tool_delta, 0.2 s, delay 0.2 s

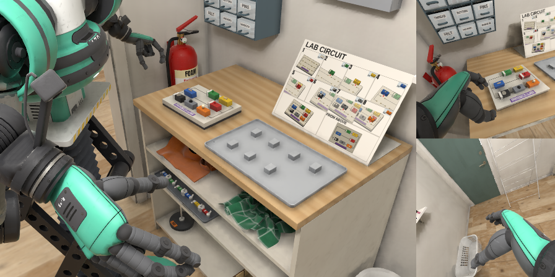R -51 342 337, 76 51 41, 34 23 -91, 96, tips 15 -12 123, 21 106 124, 4 106 125, -13 107 122, -28 104 102. L -223 586 1407, 32 90 -31, -75 4 -66, 60, tips 14 -9 124, 23 -85 126, 6 -85 126, -10 -40 66, -21 -39 60. Base. Camera 766, -1 56 83, 100 2 0

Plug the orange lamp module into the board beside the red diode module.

done
